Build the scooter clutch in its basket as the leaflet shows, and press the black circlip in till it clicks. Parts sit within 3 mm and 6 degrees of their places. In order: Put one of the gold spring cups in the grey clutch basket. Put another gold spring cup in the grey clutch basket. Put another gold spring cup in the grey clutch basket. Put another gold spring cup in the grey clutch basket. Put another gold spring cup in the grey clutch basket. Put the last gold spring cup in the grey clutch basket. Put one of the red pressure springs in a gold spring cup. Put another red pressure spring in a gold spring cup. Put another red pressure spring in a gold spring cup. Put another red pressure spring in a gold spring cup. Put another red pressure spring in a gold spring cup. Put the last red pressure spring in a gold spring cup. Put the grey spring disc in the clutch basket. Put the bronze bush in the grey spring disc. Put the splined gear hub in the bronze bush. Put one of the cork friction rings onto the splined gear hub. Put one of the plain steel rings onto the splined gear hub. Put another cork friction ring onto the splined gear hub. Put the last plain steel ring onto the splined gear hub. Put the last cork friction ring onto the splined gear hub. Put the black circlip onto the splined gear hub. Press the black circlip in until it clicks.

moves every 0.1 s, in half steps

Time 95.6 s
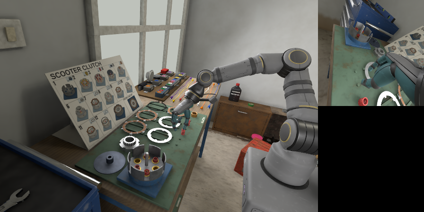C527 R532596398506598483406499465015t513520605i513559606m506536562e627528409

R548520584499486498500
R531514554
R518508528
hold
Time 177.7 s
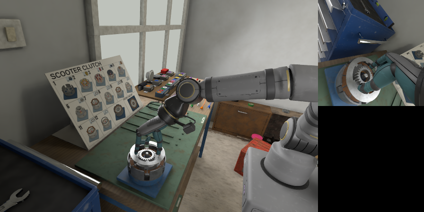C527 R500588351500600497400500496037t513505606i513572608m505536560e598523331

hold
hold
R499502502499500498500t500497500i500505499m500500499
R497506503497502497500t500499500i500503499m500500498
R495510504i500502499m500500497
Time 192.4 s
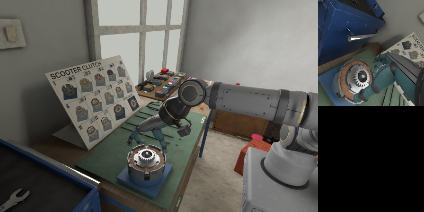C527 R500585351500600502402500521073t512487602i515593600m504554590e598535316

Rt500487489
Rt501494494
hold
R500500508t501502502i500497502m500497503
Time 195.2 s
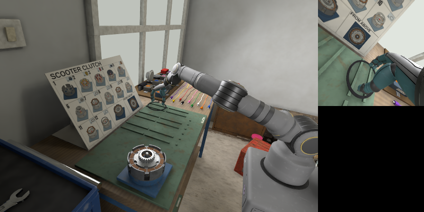C527 R510601466500600499420500561058t513504604i518575605m503575605e563554381

Re488550503
hold
hold
R500500500
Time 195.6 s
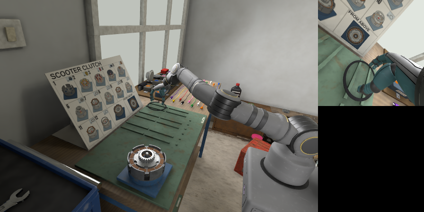C527 R509601467500600500420500560060t513503604i518576605m503576605e562560382

hold
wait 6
R501500498
hold
hold
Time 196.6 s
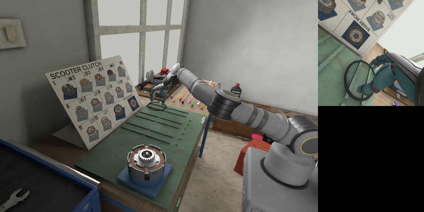C527 R509601466499600500420500560060t513503604i518576605m503576605e562560381

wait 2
R499510502
R497520505
R500530506e497522505
R500530506
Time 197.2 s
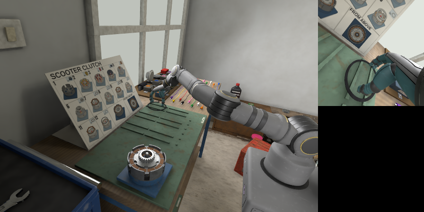C527 R509604467500600500420500560060t513503604i518576605m503576605e561562382

R501526504
R501520502t500498500i500502500m500502500
R500514500t500492500i500508500m500508500
R500514500499500498500t500490500i500510500m500512500
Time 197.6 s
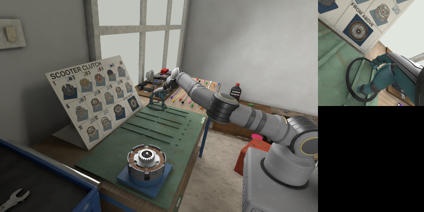C527 R509607467499600500420499560064t513501604i518578606m503576605e561564382

Rm500513500
Rm500514500
Rt500493499i500506499m500510500
Rt500491498i500507498m500511500
Rt500490497i500508497
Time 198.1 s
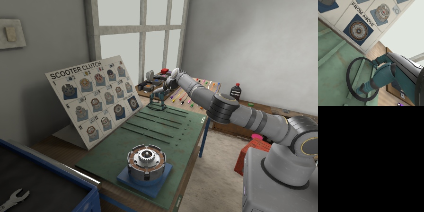C527 R509607467499600501420499560069t513499606i518581607m503582605e561564381

R498512501t500488496i500509497m500512499
R498506501t500487496i501510497m500512499
R498498501t500486496m500513499
R498486492498496499500t500485496i501511496m500513499
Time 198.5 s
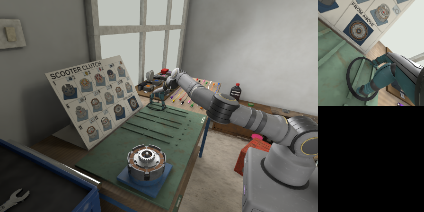C527 R509607467500600501420499560070t513500605i517582607m504583605e561564381

R497474480498490499500i501511496m500513499e505464488
R497466451498480501500t500483496i500508497m500507499e502446470
R496464424498470501500t500495498i500499500m500495500e503436449
R492470396498460499500t500502501i500497501m500491501e504440431
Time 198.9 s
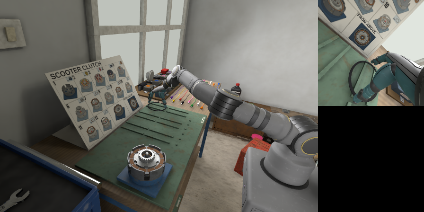C527 R508602461500600500415500553080t513485602i518587605m504592605e561558377

R490474380498454499500t500506503e504448424
R490478372498452499500
R491478368498450499500t500504502
R491478368498450501500i500501500
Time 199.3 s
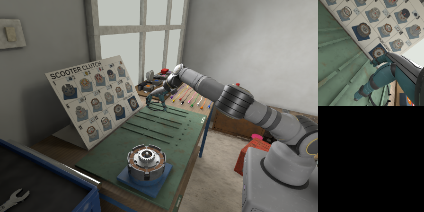C527 R507599442500600500405500530080t512491604i518584606m504586606e562550365

R493478367498448501500t500502501m500499500
R493478367498448501500i500502499m500500499
R491478368498448499500
R491478368498450499500m500501500e524476437
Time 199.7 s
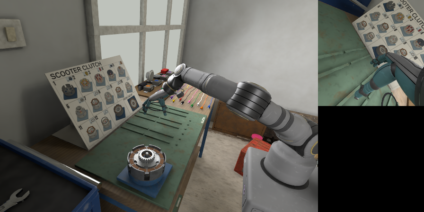C527 R505595421500600499400500503079t513493604i518585605m504585605e565544354

R491478370498450499500e525480439
R491478370498450499500e526482443
R491478370498450499500e529482446
R491478368498450499500e530482450
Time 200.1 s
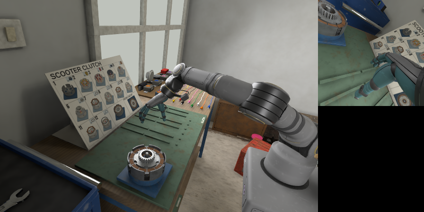C527 R504592403501600499402501479080t513493604i518586605m504586605e570541345

R491478368498450501500e530484452
R491478368498448501500
R491478368498448501500
R491478368498448499500
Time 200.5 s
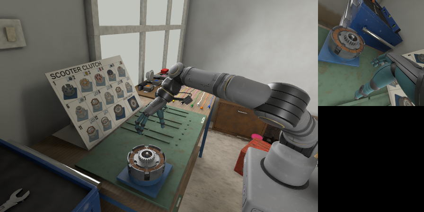C527 R503589382501600499412500453080t513493604i518586605m504586605e574538337

R491478370498450499500
R490480374498452501500
R492486380498454501500
R494500404498462501500e508508477
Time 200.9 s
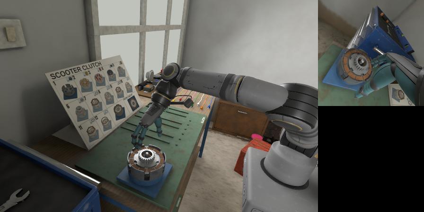C527 R501586359502600499429500429080t513493604i518586605m504586605e578537333

R496512431498474501500
R498516461
R499512482500494500500
hold
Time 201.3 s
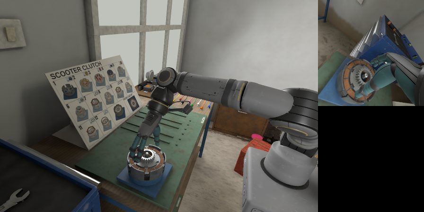C527 R500587350502600498438500422080t513493604i518586605m504586605e578538331

hold
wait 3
R499498504
hold
hold
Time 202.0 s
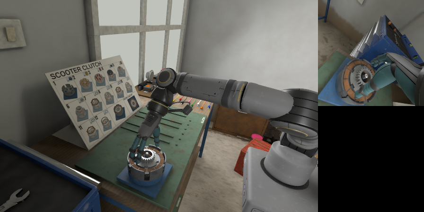C527 R500588350502600499438500421080t513493604i518586605m504586605e578538330

hold
R501484510500502500500t500503500i500496500m500497500
R500474523500506500500t500505500i500494500m500492500
R499476550500518500500t500505500i500494500m500490500
R499488579500530500500t500505500i500494500m500495500
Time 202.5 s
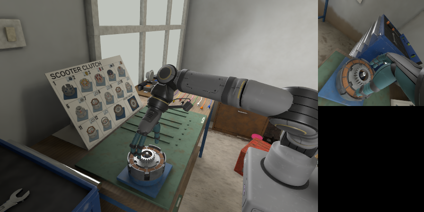C527 R500585353502600499436500423070t513498605i518580605m504580605e578537332

R499504604500542500500t500505500m500496500
R499514618500548500500t500502500m500499500
R499520625500550500500t500503500i500498500m500498500
R499522625500550500500t500501500m499500500
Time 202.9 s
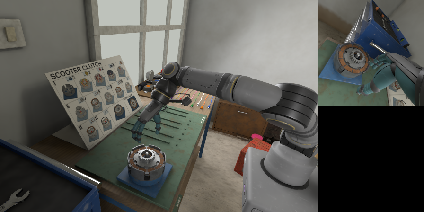C527 R500586367502600498422500438063t513501605i518576605m504576605e576537336

R499522625502550499500t500503500i500497500m500499500e471518531
R499524625502552499500t500501500i500500501e470522533
R498524627502552501500i500501500e468524536
R497524625502552501500i500501500
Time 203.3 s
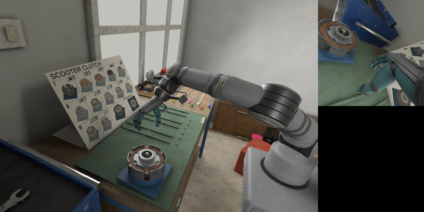C527 R499590389501600498406501465060t513503605i518575606m504576605e571540341

R498522627502550501500
R499522625502550501500
R499524627502550499500
R499524625502552499500
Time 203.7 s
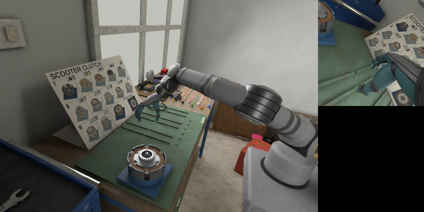C527 R499594408501600499400501491060t513503605i518575605m504576605e566544349

R499524625502552501500
R499522625501552502500
R499522625502552501500
R498522623502550501500
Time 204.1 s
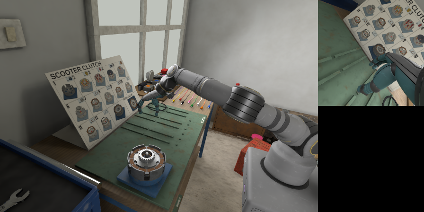C527 R498597425500600499401501516060t513503605i518575605m504576605e563548358

R497520611502544501500
R498518592501536502500
R500512560501524502500
R501506533
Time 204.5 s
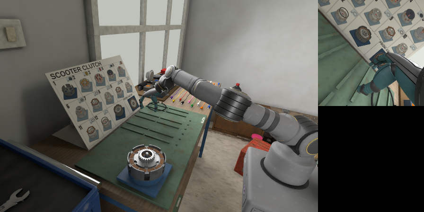C527 R498600443500600499408500540060t513503605i518575605m504576605e561553367

hold
hold
hold
hold
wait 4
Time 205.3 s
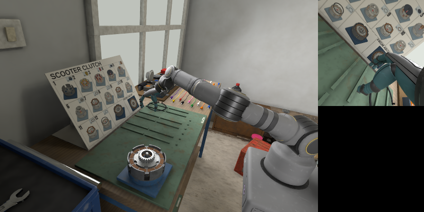C527 R498601445500600500409500542060t513503605i518575605m504576605e561554368

Re498508499 B500496500
B500483500
B500467500
R504498505 B500455500
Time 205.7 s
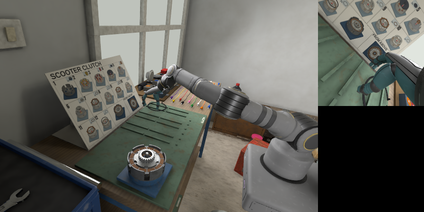C527 R502601453500600500409500542060t513503605i518575605m504576605e563555374

B500451500
B500456501
B500468501
hold
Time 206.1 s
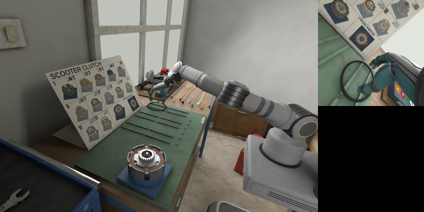C527 R509601468499600500409500542060t513503605i518575605m504576605e571555390

hold
hold
R500500500
hold
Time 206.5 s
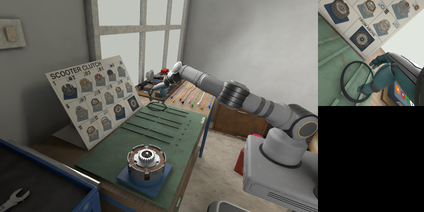C527 R508601467500600500409500542060t513503605i518575605m504576605e571555390

hold
hold
R502510499
R503522497e501496496
R503532497e501496496
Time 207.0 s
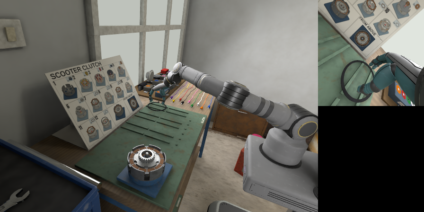C527 R509602467500600500409500542060t513503605i518575605m504576605e571555390

R503534497e501494498
R502530499
R500524500t500497500i500503500m500503500
R501516502t500492500i500509500m500509500
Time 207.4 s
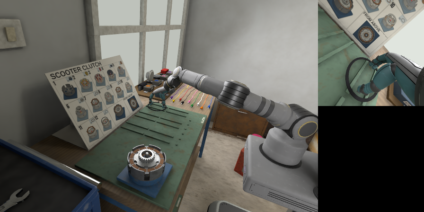C527 R509607466500600500409500542061t513503605i518576605m504576605e571554390

R501512502t500490500i500510500m500510500
hold
Rt500491499i500506499m499509500
R500506500t500489497i500507498m499509499
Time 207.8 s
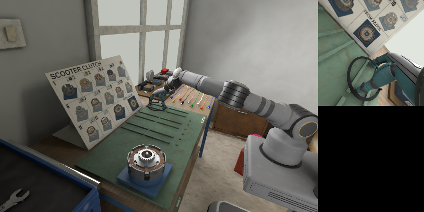C527 R509608466499600500409499542066t513501606i518581607m504580606e571555390

Rt500487497i500507498m499510499
Rt500486496i500508498m499511499
Rt500483495i500508497m499512498
R500498500t501482494i500509497m499513498
R500490500t501480494i500510497m499514498
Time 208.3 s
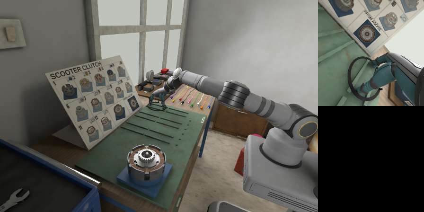C527 R509608466499600500409499542066t512502606i517582606m504581606e571555390

R498478494500498500500t501478493m499515498
R498466484500494500500t500483496i501505498m500507499
R497458459500484500500t500486497i501504499m500504500
R496458433500472500500
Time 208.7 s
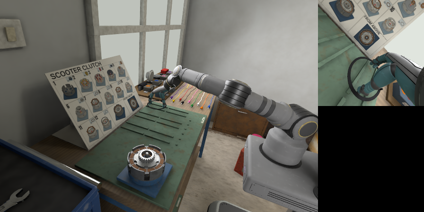C527 R509604464500600500408500539066t512502605i518581606m504580606e572553388

R492462405498462501500t501488498i500504500m500504500
R491468384498456501500
R490474374498452499500t501494500i500503499
R491478368498450499500i500504499
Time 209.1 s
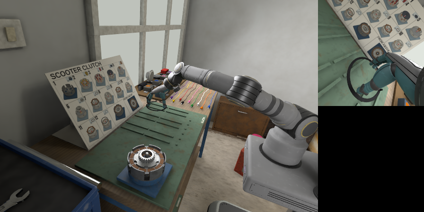C527 R507598448499600500402500518066t512500606i518580607m504579606e575546380

R491480368498450499500t500494499m500506499
R491480368498450499500i500504499
R491480368498450499500e524480446
R491480368498450501500t500492498
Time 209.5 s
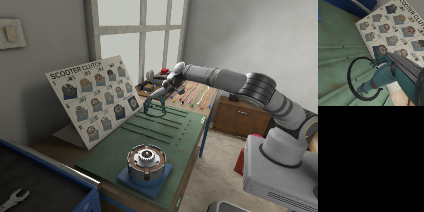C527 R506595427500600499400500491066t512502606i518581606m504580605e579542371

R491478368498450501500
R491478368498450501500
R491480368498450499500
R491480368498450499500
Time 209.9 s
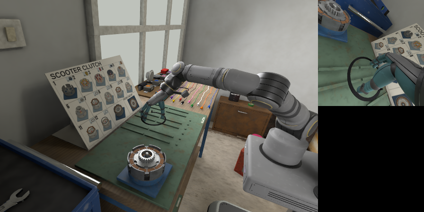C527 R504592406500600499406500465066t512502606i518581606m504580605e583539364

R491480368499450498500
R491478368498450501500
R491478370498450501500
R491478368498450501500
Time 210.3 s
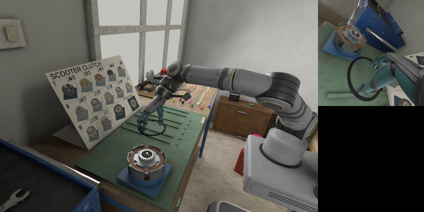C527 R503589385501600498419500441066t512502606i518581606m504580605e586538359

R491480368498450501500
R491480370498450501500
R492484372498452499500
R492488380498454499500
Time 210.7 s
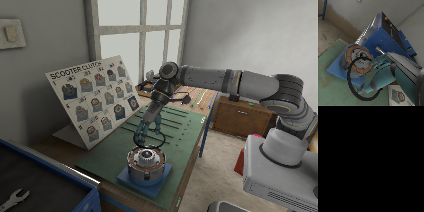C527 R501586364502600499438500422066t512502606i518581606m504580605e586538357

R492500405498464499500
R496512433498474501500
R498516463
hold
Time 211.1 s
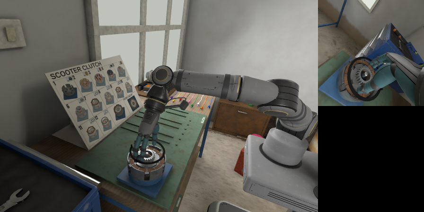C527 R501587351503600498452500412066t512502606i518581606m504580605e585541356

hold
hold
hold
R499504502498504501500
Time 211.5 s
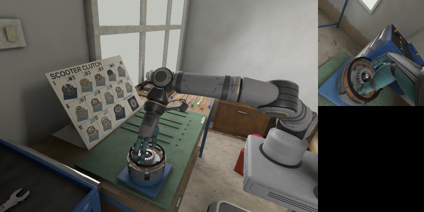C527 R501588350502600498453499412066t512502606i518581606m504580605e585541356

R499508502498508501500
R499512502498508501500
R499514502
R499512502
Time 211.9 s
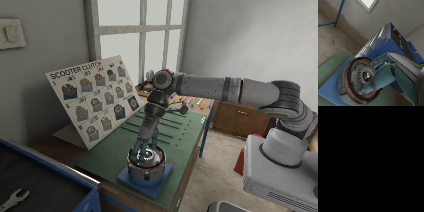C527 R500590350502600497450499414066t512502606i518581606m504580605e585542355

R501510504t500493499i500498499m500495500
R501508502t500498500i500496500m500494500
Ri500496500
R501502502t500502501i500498500
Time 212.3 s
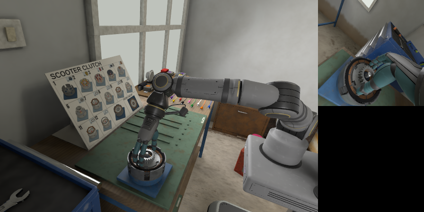C527 R500591350502600497449499414064t512499606i518577606m504575605e585542355

Ri500498500
Rt500497499i500502499m500502500
Rt500498498i500500499
hold
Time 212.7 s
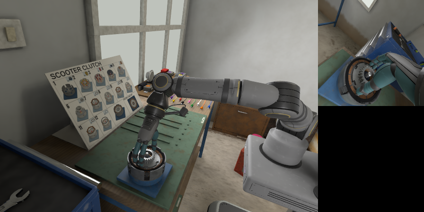C527 R500591350502600497449499414065t513498605i518577605m504576605e585542355

Rt500501499
Rt500504500
Ri500498501m500499500
Ri500501500m499500500
Rt500501500
Ri500501500
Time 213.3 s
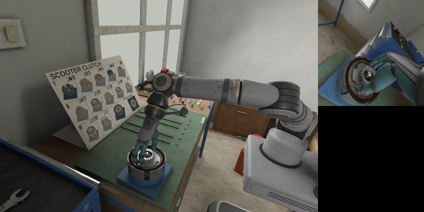C527 R500591350502600497449499414062t513502605i518577605m503576605e585542355

R501496502
R501492502
R501488502500494500500t500494500i500506500m500506500
R501490502501480502500t500489499i500509500m500512500
R501494502501468502500i500509499
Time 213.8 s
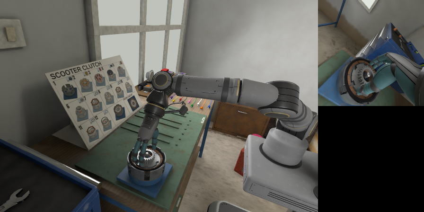C527 R500590350502600497452499412072t513497605i518582606m503581606e585542356

R501496502501460502500i500506499
R501496504501458502500
R501496504501458502500
R501498504501458502500
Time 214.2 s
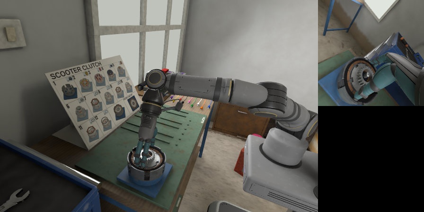C527 R500590350501600498472499404080t513491604i518587605m503588605e580545361

R501496502501456502500
R501496504501456502500
R501496504501456502500
R501498504501464502500
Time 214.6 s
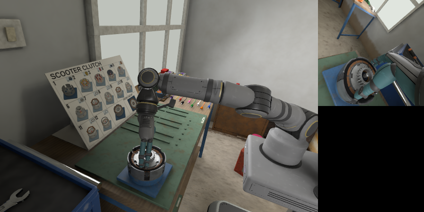C527 R500589351500600499496499400080t513491604i518588605m503588605e575550368

hold
hold
R502498501500496500500
hold
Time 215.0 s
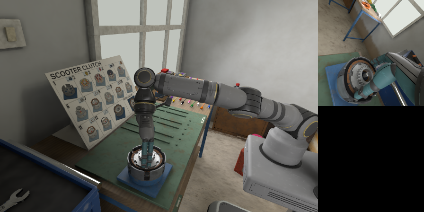C527 R500589351500600500505500400080t513491604i518588605m503588605e573553372

hold
hold
R501502502
R500506500
R502508499
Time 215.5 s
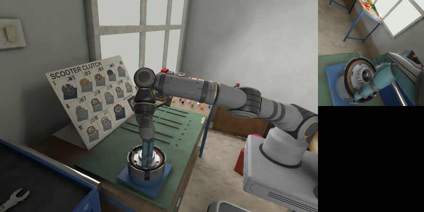C527 R500589351500600500506500400080t513491604i518588605m503588605e573553372

R502508499
R502508501
R501510502
R501510502
